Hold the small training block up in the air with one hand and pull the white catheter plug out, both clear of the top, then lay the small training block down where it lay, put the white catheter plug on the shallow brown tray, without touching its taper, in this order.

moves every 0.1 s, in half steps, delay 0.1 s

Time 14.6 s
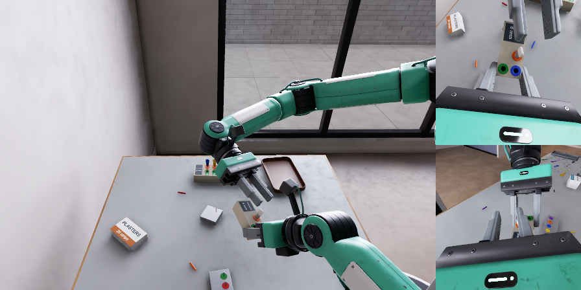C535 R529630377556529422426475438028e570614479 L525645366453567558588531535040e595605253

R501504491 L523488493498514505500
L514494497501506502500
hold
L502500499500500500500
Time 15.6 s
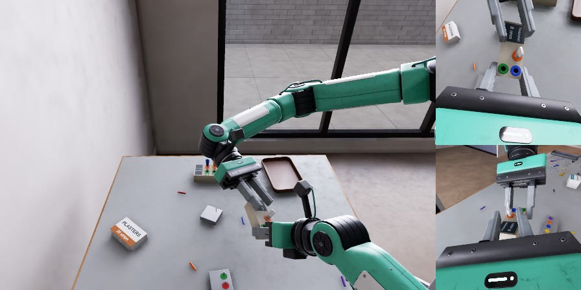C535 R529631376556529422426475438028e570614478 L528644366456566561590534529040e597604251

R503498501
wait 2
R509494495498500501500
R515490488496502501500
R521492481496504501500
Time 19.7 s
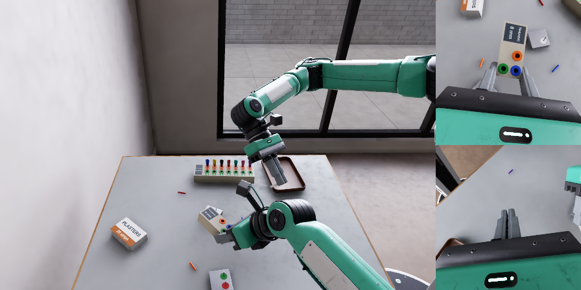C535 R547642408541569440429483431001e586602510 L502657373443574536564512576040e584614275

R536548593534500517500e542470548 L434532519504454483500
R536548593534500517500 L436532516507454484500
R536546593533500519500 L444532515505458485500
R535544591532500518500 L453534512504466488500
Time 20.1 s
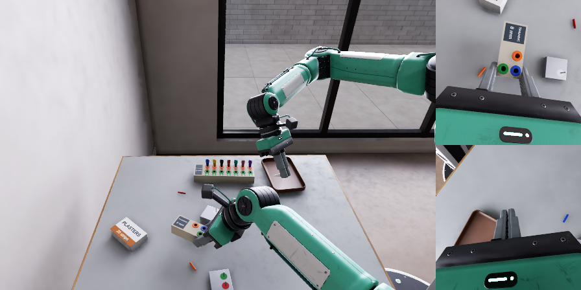C535 R555654431529588462431492428001e597597521 L487666378444581519534501594040e578617294

R534542588532500516500 L472532506504478494500
R531538580529500515500 L490530502
R523528560524500512500 L499522498500498500500
R516516537516500507500 L501516497500500500522
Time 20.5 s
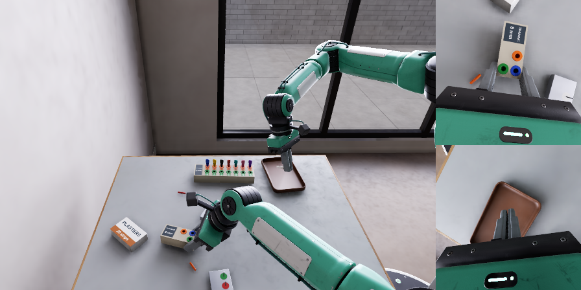C535 R561661446521596480431499428001e607594528 L484672379445582516527500596040e578619301

R508506516508500503500 L501508497
hold
R502498499
hold
hold
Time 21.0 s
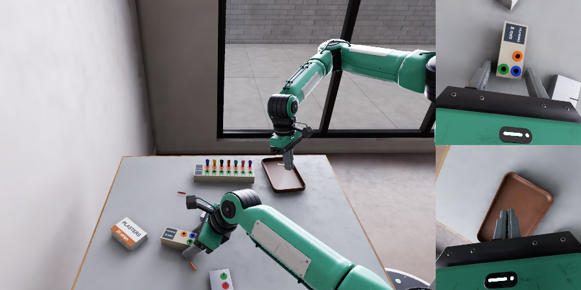C535 R561662448520596481431500428001e608594529 L484673378445582516528500596062e578620302

hold
hold
hold
R501498497 L503498497
R500498496
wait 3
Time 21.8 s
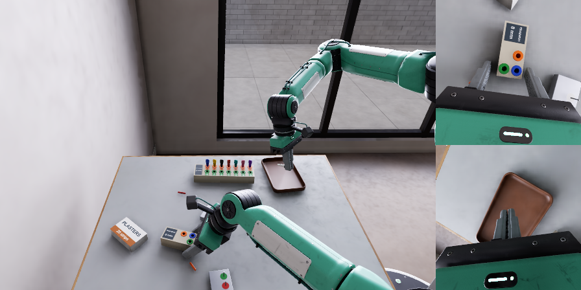C535 R561662447520596481431500428001e608594528 L484673378445582516527500596062e578620301

R502502499 L507488497
R504506499 L515476494
R503514497 L526460490
R503520497 L535444491
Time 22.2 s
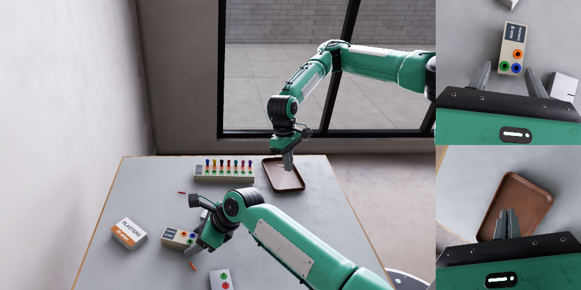C535 R561664447520596481431500428001e608594528 L487669377445582516527500596062e578619298

R504524499 L532426490
R504522499 L529416491
R502516499498500501500 L523418493
R502512499 L519426495
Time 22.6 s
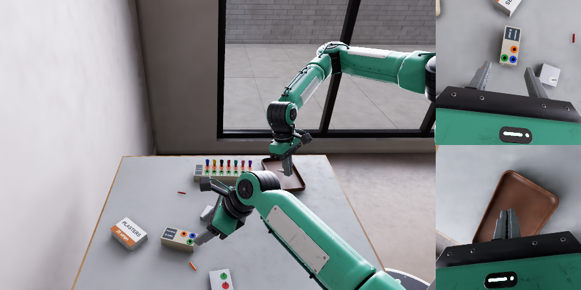C535 R561669447520596481431500428001e608596528 L493652376444582516527500596062e577613291

R502508499 L513444495
R501506497 L509462496
L506484500
hold
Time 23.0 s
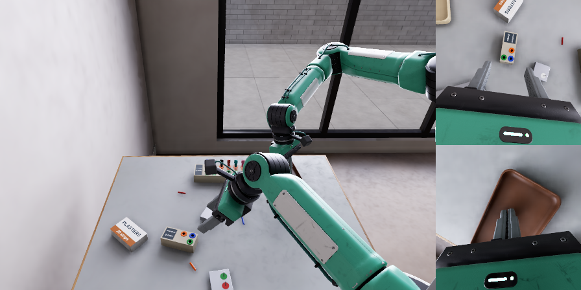C535 R561670447519596481431500428002e608597528 L495644375445582516527500596062e577609290

hold
L501498497
R502502499500500500526
hold
hold
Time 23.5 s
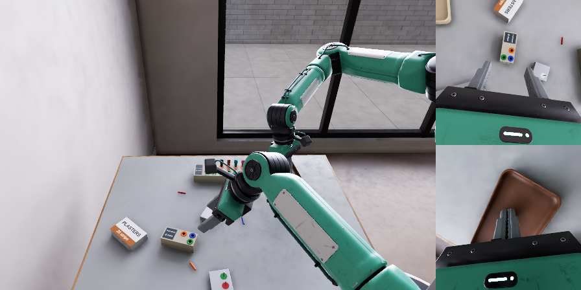C535 R561671447519596481431500428027e608597528 L494644375445582516527500596062e577609290

hold
R501494497
R501484497e492490497
R500472500
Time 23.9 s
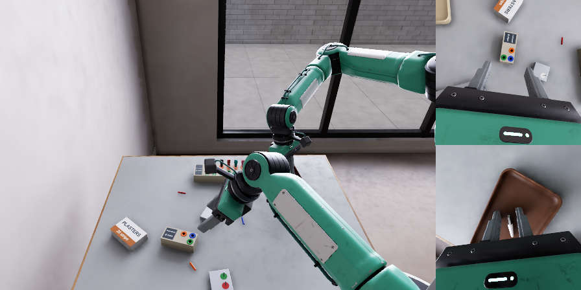C535 R561670447519596481431500428027e607596528 L494644375445582516527500596062e577609290

R499456503
R499442503
R497422503
R495406504
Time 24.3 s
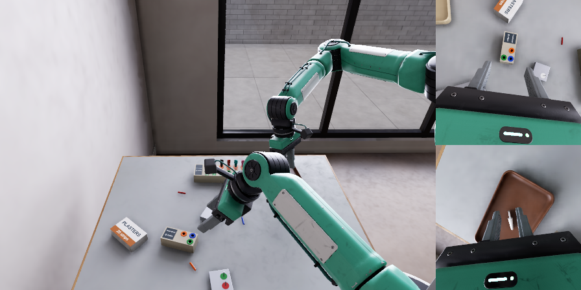C535 R560658448519596481431499428027e609592529 L494644375445582516527500596062e577609290

R497404503
R498412501
R498432501
R500456500
